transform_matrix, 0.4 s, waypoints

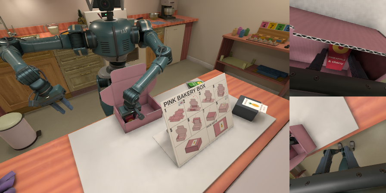R 436 -311 967, 3 35 -94, -6 -93 -35, 34. L 463 -18 833, -28 -6 -96, 21 -98 0, 57. Base. Camera 1026 -99 1426, -75 24 -61, 31 95 -1
right matrix: 0.998 -0.062 0.030 0.436 -0.069 -0.934 0.351 -0.311 0.006 -0.353 -0.936 0.967; gripper: 0.034
left matrix: 0.937 0.206 -0.282 0.463 0.197 -0.979 -0.060 -0.018 -0.288 0.001 -0.958 0.833; gripper: 0.057
base: 0.000 0.000 0.000

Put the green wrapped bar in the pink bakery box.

right matrix: 0.998 -0.062 0.030 0.436 -0.069 -0.934 0.352 -0.311 0.006 -0.353 -0.936 0.968
left matrix: 0.925 0.273 -0.264 0.454 0.264 -0.962 -0.067 0.014 -0.272 -0.008 -0.962 0.921
